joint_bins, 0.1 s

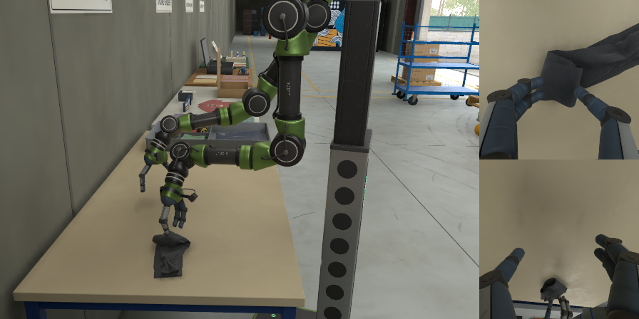R joints -24 26 54 31 -49 151, 581 81 912, -16 17 -97, -72 -69 0, 110, tips 0 -64 145, 12 63 147, -12 63 147. L joints 5 -10 96 -42 -81 -95, 402 327 889, 0 4 -100, 9 99 4, 46, tips 0 32 146, 12 -31 147, -12 -31 147. Torso joints 803. Base. Camera -188 1463 1556, 29 -90 -32, -95 -31 2

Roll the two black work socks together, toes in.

128 128 128 128 128 128 222 128 128 128 128 128 128 128 128 128 126 128 127 127 127 131 93 128 128 128 128 128 128 128 128 128 128 128 128 128
